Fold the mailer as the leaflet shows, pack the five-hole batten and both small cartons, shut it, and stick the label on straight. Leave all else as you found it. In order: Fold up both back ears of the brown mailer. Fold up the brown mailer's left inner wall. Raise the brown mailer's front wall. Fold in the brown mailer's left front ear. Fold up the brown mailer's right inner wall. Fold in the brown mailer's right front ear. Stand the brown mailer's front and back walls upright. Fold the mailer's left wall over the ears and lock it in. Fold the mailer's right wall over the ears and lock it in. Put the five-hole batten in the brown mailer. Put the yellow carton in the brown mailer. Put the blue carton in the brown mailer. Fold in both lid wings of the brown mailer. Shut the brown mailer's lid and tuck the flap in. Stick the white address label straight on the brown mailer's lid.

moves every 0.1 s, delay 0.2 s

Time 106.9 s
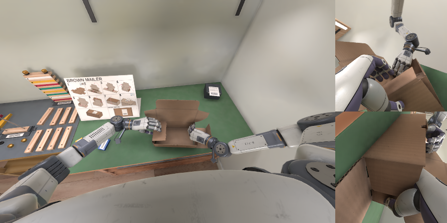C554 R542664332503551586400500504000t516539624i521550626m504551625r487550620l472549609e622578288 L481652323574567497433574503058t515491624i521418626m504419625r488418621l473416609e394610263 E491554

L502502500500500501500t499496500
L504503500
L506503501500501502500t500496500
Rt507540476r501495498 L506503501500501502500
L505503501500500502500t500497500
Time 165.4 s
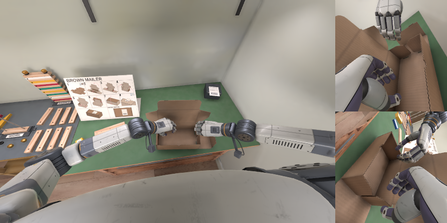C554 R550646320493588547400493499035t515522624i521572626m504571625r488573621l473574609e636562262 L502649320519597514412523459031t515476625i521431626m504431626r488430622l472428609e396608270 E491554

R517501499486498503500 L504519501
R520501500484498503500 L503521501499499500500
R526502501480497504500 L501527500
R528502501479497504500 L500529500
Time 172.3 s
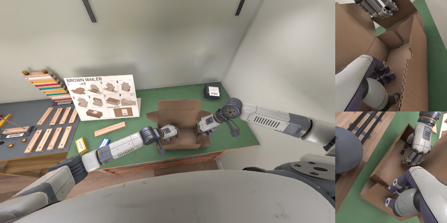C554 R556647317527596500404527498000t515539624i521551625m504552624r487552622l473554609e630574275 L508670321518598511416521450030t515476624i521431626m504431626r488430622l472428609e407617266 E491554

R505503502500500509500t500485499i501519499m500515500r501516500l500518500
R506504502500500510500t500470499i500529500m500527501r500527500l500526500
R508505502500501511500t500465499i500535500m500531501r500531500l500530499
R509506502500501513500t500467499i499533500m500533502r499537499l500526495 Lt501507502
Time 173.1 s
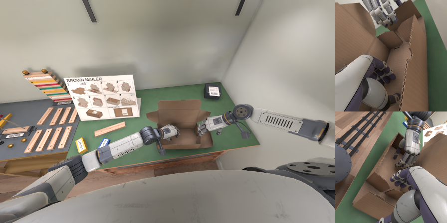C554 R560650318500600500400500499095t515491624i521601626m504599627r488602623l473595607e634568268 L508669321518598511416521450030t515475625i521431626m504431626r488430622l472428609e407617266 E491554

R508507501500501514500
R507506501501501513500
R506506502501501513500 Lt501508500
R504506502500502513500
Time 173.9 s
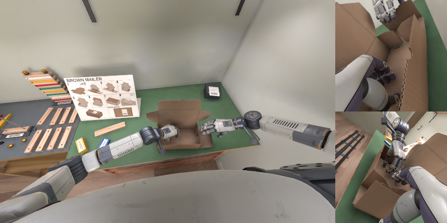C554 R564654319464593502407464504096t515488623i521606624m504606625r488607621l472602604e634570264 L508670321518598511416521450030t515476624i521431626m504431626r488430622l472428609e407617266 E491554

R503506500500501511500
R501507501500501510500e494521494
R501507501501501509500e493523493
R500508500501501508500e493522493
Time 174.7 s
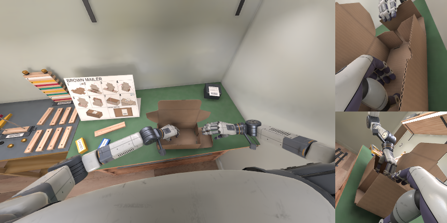C554 R564659319440580504420440505096t515488623i521606624m504606625r488607621l472602604e630584260 L508670321518598511416521450030t515476624i521431626m504431626r488430622l472428609e407617266 E491554

R499506500500500506500e491517496 Lt501507501
R498506500500500504500e492516497
R497505501500500503500e493513497
R494504501500500502500e493512497
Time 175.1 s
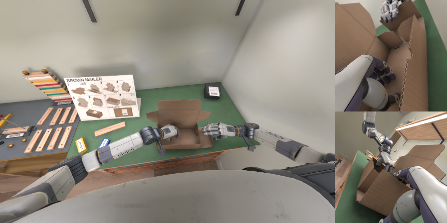C554 R564661319432573505427432505096t515488623i521606624m504606625r488607621l472602604e627592258 L508670321518598511416521450030t515475625i521431626m504431626r488430622l472428609e407617266 E491554

R491502501500500502500e494509497
R487500500e496508496
R485497500e497506495
R486492501t501500500e498505493
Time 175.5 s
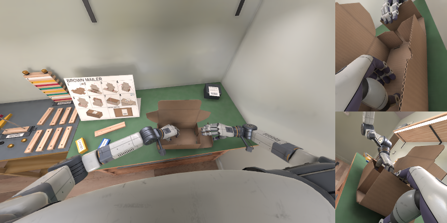C554 R562662319430571505429430505096t515488623i521606624m504606625r488607621l472602603e624596257 L508670321518598511416521450030t515475624i521431626m504431626r488430622l472428609e407617266 E491554

R487486502e499503492
R486483502e500503491 Lt501507501
R485481502t500502501e499503491
R483482501e498505491
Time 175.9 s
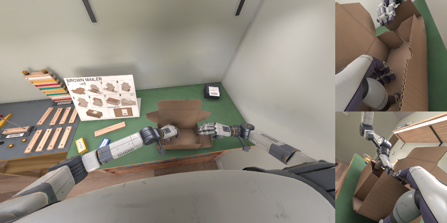C554 R556658319430571505429429505096t515486622i521606624m504606625r488607621l472602603e623598254 L508670321518598511416521450030t515476624i521431626m504431626r488430622l472428609e407617266 E491554

R482484500t500504501e496506491
R480488500l500502499e494509492
R480490500t500505502e494508496
R483494501
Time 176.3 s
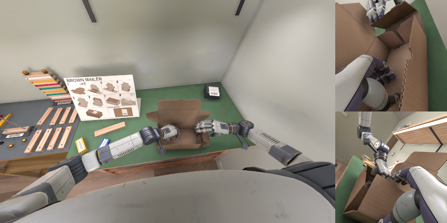C554 R551652319430571505429430505096t515485622i521606624m504606625r488607621l472602603e623599251 L508670321518598511416521450030t515476624i521431626m504431626r488430622l472428609e407617266 E491554

R487497501 Lt502506501
Rt500503501
Rt499503501
hold
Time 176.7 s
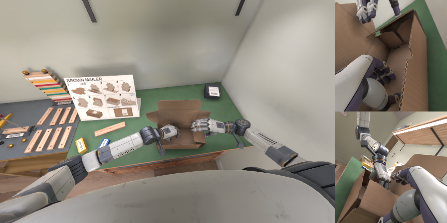C554 R544649319430571505429430505096t516488623i521606624m504606625r488607621l472604602e621601250 L508670321518598511416521450030t515476624i521431626m504431626r488430622l472428609e407617266 E491554

hold
Rt500501500i500488501m500488500r500488500l500491505
R500501501500499500500
R500502501500499501500t500499500i500487500m500488500r500488500l500491504
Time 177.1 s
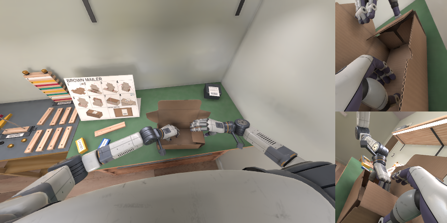C554 R544649319430571505429429505096t515489623i521605624m504605625r488606622l472604602e621601250 L508670321518598511416521450030t515475624i521431626m504431626r488430622l472428609e407617266 E491554

R501503501500498501500i500489500m500488500r500488500l501491503
R501503501500498501500i500489500m500488500r500488500l500491502
R502503501500498501500t500512503i500499500m500501500r500496500l500496501
R502503501t500515504i500502500m500505500
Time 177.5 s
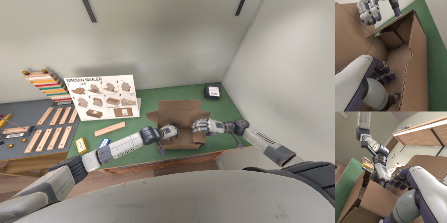C554 R544649319429570504430429504086t515486622i521587625m504588625r488588622l473590608e621602250 L508670321518598511416521450030t515475624i521431626m504431626r488430622l472428609e407617266 E491554

R502503501500498502500t500517503i500499500m500502500r500498500l500498500
R501502501
R501502501500498501500
R501502501500498501500
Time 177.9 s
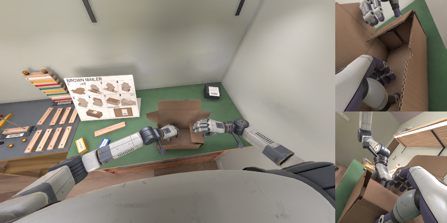C554 R545650319428569502431428502073t516499626i521585625m504589625r488585622l473586609e620603251 L508670321518598511416521450030t515475624i521431626m504431626r488430622l472428609e407617266 E491554

R502502501500498501500t499505500m500499500r500499500l500499500
R502503501500498501500i500499500
R502503501m500499500l500499500
R502503501500498501500t500504500i500498500m500498500r500499500l500499500
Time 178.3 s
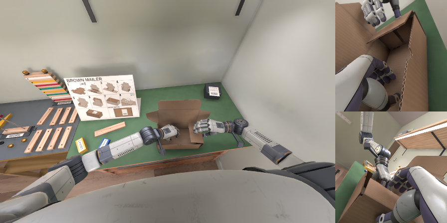C554 R546651319427568500432427500067t516503626i521583625m504587625r488583622l473584609e619604253 L508670321518598511416521450030t515475624i521431626m504431626r488430622l472428609e407617266 E491554

Rr500498500l500498500
R501502501500499501500t499503500i500498500m500498500
Rt499503500i500498500m500498500r500498500l500498500
Rt499504500i500498500r500498500
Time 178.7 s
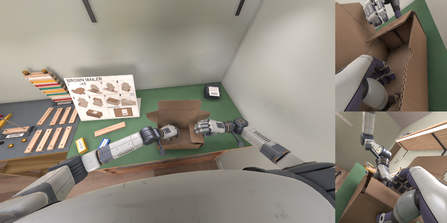C554 R546652319426567499433426499063t516505625i521581625m504585625r488581622l473583609e618604254 L508670321518598511416521450030t515475624i521431626m504431626r488430622l472428609e407617266 E491554

Ri500498500m500498500r500498500l500498500
Rt499504500r500498500
Ri500498500m500498500l500498500
Rt499504500m500498500r500498500
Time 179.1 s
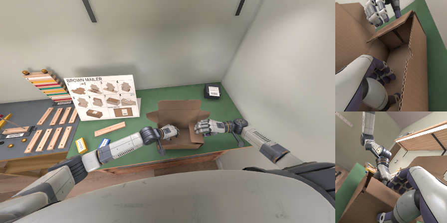C554 R546652319426567499433426499059t516507625i521579625m504583625r488579622l473581609e618605254 L508670321518598511416521450030t515475624i521431626m504431626r488430622l472428609e407617266 E491554

Rt499504499l500498500
R499501501t499505499i500498499m500498499r500498500
R497502501t500505499i500497499m500498499r500497500l500498500
R495503501500499499500t500507500i500496500m500496500r500496500l499496500
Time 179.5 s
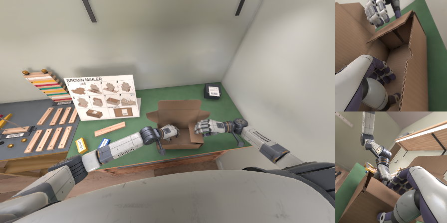C554 R546652319426567499433426499056t516508625i521577625m504581625r488577622l473579609e618605254 L508670321518598511416521450030t515475624i521431626m504431626r488430622l472428609e407617266 E491554

R494504500500499498500t499504500i500506501m500502501r500506500l500505500
R494504500500500497500l500505500
R495503500m500503500l500506500 Lt501506501
R497502500l500503500
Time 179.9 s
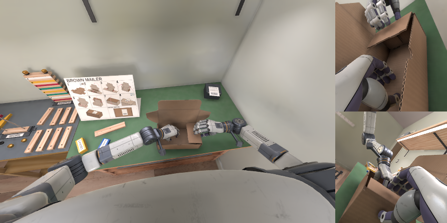C554 R545653319427568498432427498052t516512625i521578626m504580625r488578622l473580609e617605254 L508670321518598511416521450030t515475624i521431626m504431626r488430622l472428609e407617266 E491554

hold
R498502501
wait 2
R498502500500500498500t499502500
R497502500501500496500
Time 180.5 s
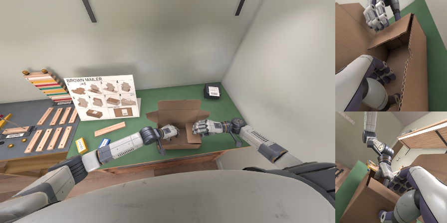C554 R544653319428570499430428498054t515512624i521581626m504582625r488581622l473584609e617605254 L508670321518598511416521450030t515476624i521431626m504431626r488430622l472428609e407617266 E491554

R496503500503500493500
R496504500504500490500 Lt502505500
R495506500505500487500
R494507499506501486500e511486502
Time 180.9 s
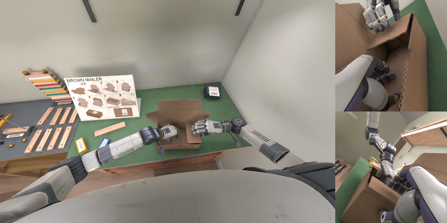C554 R543654319433575501425433497054t515513624i521581626m504582625r488581622l473584609e619604254 L508670321518598511416521450031t515476624i521431626m504431626r488430622l472428609e407617266 E491554

R494508499507502485500 Lt502505501
R494509498508502485500t500501500
R494510498508502485500 Lt502504502
R495512498509502486500
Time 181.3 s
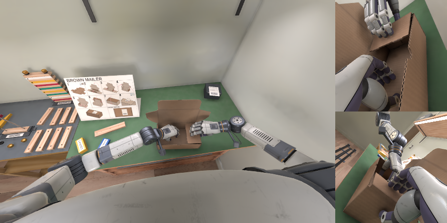C554 R542657319450586508414450493054t514512624i521582626m504582625r488581622l473584609e623598255 L508670321518598511416521450031t515476623i521431626m504431626r488430622l472428609e407617266 E491554

R496512498509502486500
R496512499509502488500i500499500
R497510499507502491500
R498507500505502494500t501502500
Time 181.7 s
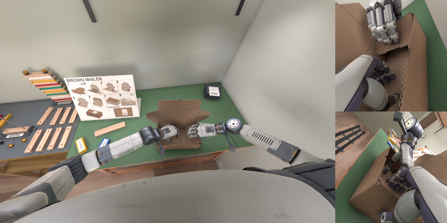C554 R541661318468592520405469491055t514512624i521582626m504582625r488581622l473584609e626594255 L508670321518598511416521450030t515475624i521431626m504431626r488430622l472428609e407617266 E491554

R499504500503501497500i501500499
Rt501503500
R500502501500500500500
Rt502503500
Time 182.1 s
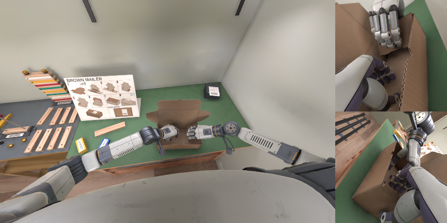C554 R541663318475593527403477491055t514511624i521581625m504582625r488582622l473584609e627592256 L508670321518598511416521450030t515475624i521431626m504431626r488430622l472428609e407617266 E491554

hold
Rt501501500i499500501m500495500r500495500l500495500 Lt503504501
R501501501
R502503501m500495500r500495500l500495500
R503504501501500500500m500495500r500495500l500495500
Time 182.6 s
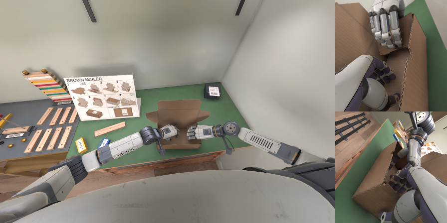C554 R541663318475593526403477491055t515512624i521582625m504581625r488580622l473583609e627592256 L508670321518598511416521450030t515476624i521431626m504431626r488430622l472428609e407617266 E491554

R504505501501500501500t500506500i500498500m500499500r500497500l500497500
R505504501502500501500t501518498i500491499m500498499 Lt502504501
R505505501t502528495i500486498m500494498
R505505501t502528493i500485497m500491497
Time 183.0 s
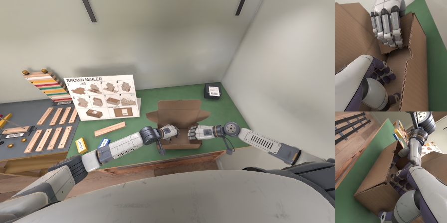C554 R542664318475593527403476491051t515513624i521581626m504576625r488574622l473576609e627593255 L508670321518598511416521450030t515475624i521431626m504431626r488430622l472428609e407617266 E491554

R504504501501499501500t503527492i500484497m500489498r500498500l500498500
R502503500501499502500t503524492i500487497m500491499r500493500l500493500
R502503500i500487497m500492499r500492500l500492500
R502504500500499503500t503521494i499487497m500492499r500493500l500493500 Lt502502501
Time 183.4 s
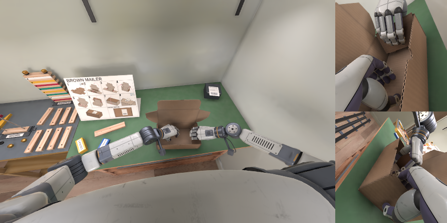C554 R544666319474592529403476490024t515530622i521569624m504568623r488573622l473576609e626593253 L507670321518598511416520450031t515477624i521431626m504431626r488430622l472428609e406617266 E491554

R503504500500499503500t503520494i499487497m500492498r500495500l500495500
R503504500500499503500t504519494i499488497m500492498r499496500l500496500
R502504501499499503500t504518494i500487496m501490497r499496500l500495500 Lt503502501
R501504501i500488496m501490497r500496500
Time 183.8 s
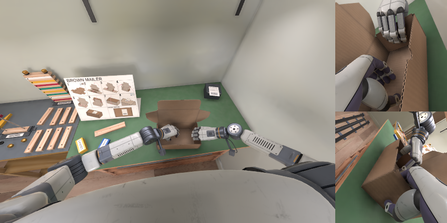C554 R546667319471591530404474489011t514536621i521563624m504563624r488564622l473567609e626594252 L508670321518598511416521450031t515476624i521431626m504431626r488430622l472428609e407617266 E491554

Rt505516494i500488496m501490496r500496500l500498500
Ri499490497m500492497l500498500
Rm500492497r501495498
Rr501495498l500498499
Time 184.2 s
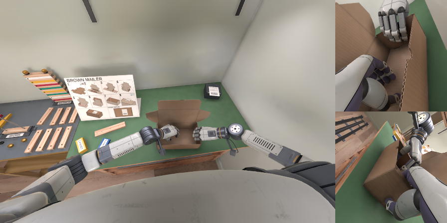C554 R547667319470591529405472489004t513540621i521558623m505559624r487560622l473563609e626595251 L508670321518598511416521450030t515475625i521431626m504431626r488430622l472428609e407617266 E491554

hold
Rt506514495i500493497
R500505501t506510497i500495498m500493497r500497499l500499500
R500507501t505507498i500496498m500494497
R500510501t505505499i500497499 Lt503503500
R501513501t505504500m500495497
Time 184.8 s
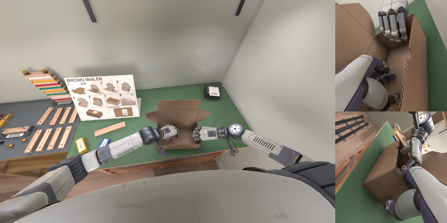C554 R547667319470591529405472488004t514539621i521559623m504558624r488559622l473563609e626595251 L508670321518598511416521450030t515475625i521431626m504431626r488430622l472428609e407617266 E491554

R501516501t505503500i500498500
R502518501t502507498i500499500m500499501e494509500
R503519501t501507498e493510500
R504521500500499501500e492511499
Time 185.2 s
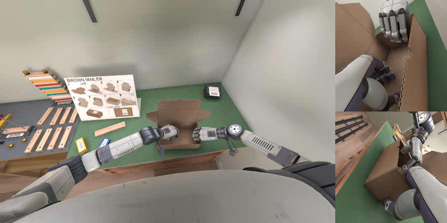C554 R547669319469591529405471489006t515537622i521559623m504557623r487558622l473562609e625596251 L508670321518598511416521450030t515475624i521431626m504431626r488430622l472428609e407617266 E491554

R503523501
R502521500
R502521500t503507499i500499500 Lt499505502
R502522500
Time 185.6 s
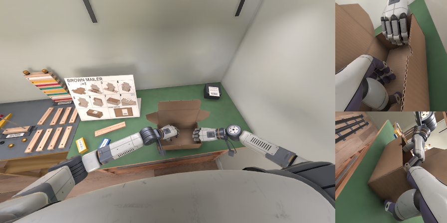C554 R547672320470591529405472489007t513536622i521559624m504557624r487558621l472563609e624597252 L508670321518598511416521450029t518474624i521431626m504431626r488430622l472428609e407618266 E491554

Lt498505502
Rt503506499 Lt498506501
Lt498506501
Lt497507501
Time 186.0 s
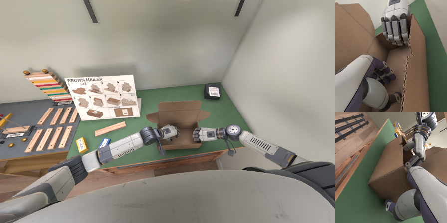C554 R548672320470591529404472489007t513536622i521560624m504557624r487558621l472563609e625597253 L508670321518598511416521450028t517474625i521431626m504431626r488430622l472428609e408618267 E491554

hold
hold
R502520501500498501500 L500500503500499500500t496520500i500489500m500489500r500489500l500489500
R502518501 L500491503t496525499i500487500m500487500r500487500l500487500
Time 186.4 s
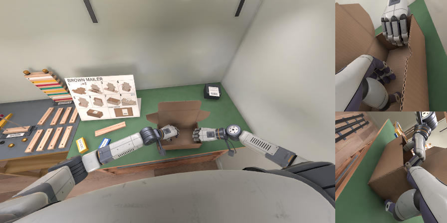C554 R548672320471591529404472489007t513537621i521560624m504558624r487558621l472563609e625597253 L508670321518598511416521450028t517474625i521431626m504431626r488430622l472428609e408618267 E491554

R501514501500499499500 L500475503500498500500t497526498r500489500
R501510500501499498500 L501462502500498500500t499512498
R500506500501499497500t503504500 L498454501500497501500t501496500i500498500
R500503500501499497500m500500499r500498499 L492457499499495501500t502490501
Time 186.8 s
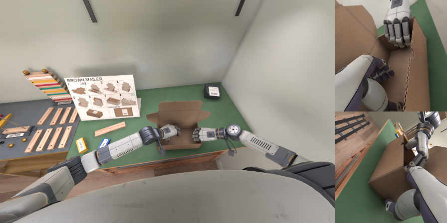C554 R548672320471591529404473489007t513537621i521561624m504558624r487558622l472563609e625597253 L508666320518598511417521449062t513496624i521419626m504419626r488419622l472416609e406617266 E491554

R500501500500500497500t502506499i500496499m500498499 L477465496499491501500e481491495
R500501500m500497499 L461474492498488501500e472490483
L445481489498484502500e463488472
R499501500 L438487488497482503500t500499500
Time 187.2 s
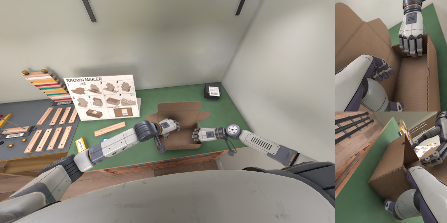C554 R547671319476593529403479488006t514538622i521559624m504559624r487559622l472562609e626594253 L502648319516598512422520441058t515490624i521417626m504418626r488417622l472415609e398614263 E491554

R498501502 L435492491497480503500
R496501504 L435496497496478503500
R492501508500499500500 L435503506496476502500
R489502510 L435509515496474501500
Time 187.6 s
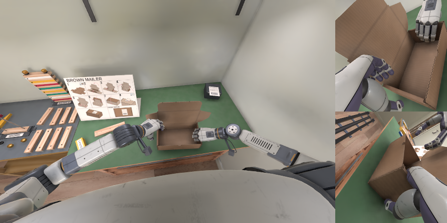C554 R547671319476593529403479488006t514537622i521559624m504558625r487559622l473562609e626594254 L481642315511599512436516425057t515490624i521417626m504418626r488417622l472415609e387609253 E491554

R487502511 L437514520496474501500
R486501512t501507498i500499500m501496499 L436515523496473501500
R486501512501499500500 L435515523496473501500
R486501513 L435515523496473501500e491490492
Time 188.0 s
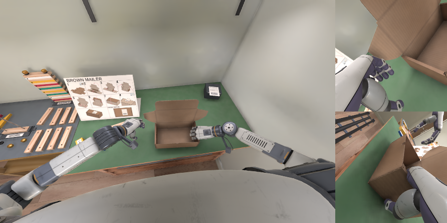C554 R544671322476593529403479487006t514537622i521559624m504558625r487559621l473562609e623597256 L456645319506599509464511407057t515489624i521417626m504418626r488417622l472415609e378603242 E491554

R486502513i500498500 L436514522496473501500
R486502512 L437514523496473501500
R486501512500499500500 L438514522497474501500
R487502511 L441514521497475501500
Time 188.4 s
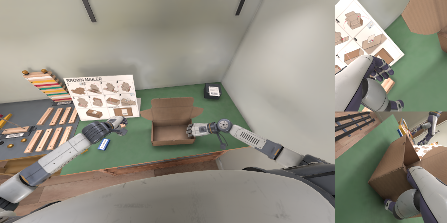C554 R538671327476593529403479486006t514538622i521559624m505558625r487559621l473562609e620601260 L430650328502600505500505400057t515489624i521417626m504418626r488417622l472415609e374600238 E491554

R490502510 L453511517497480501500
R493502506 L466507512498486501500
R496502504 L483504507499492501500
L494501502
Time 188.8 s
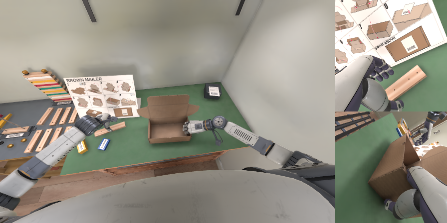C554 R533671331476593528403480485006t514538622i521559625m505558625r487559621l473562609e616605264 L407655336501600501532500405057t515489624i521417626m504418626r488417622l472415609e375600239 E491554

R500502500t501508497m500495498
L500500500
hold
Rt500504499i500499500m500498499r500499500 L501502500t500502500i500498500m500497500r500497500l500497500
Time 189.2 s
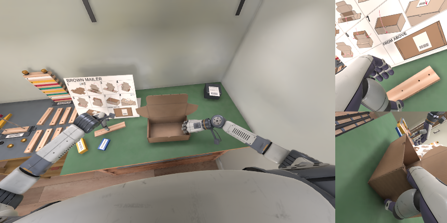C554 R532671332476593529403479485006t514538622i521559625m504558625r487559621l473562609e615605265 L403656337500600500539500408057t515489624i521417626m504418626r488417622l472415609e375600240 E491554

Rt500500501i501500500m501500500r500501500 L500503500
Rt500498500i500502500m500502500r500502500l500502500 L500507501t500502500
Rt500496500i500505500m500504500r500504500l500505500 L499510501500499500500
Rt500488500i500512500m500511499r500510500l500510500 L499513501
R501501499t501487501i500514501m500512500r500511500l500510500 L499515501500498500500
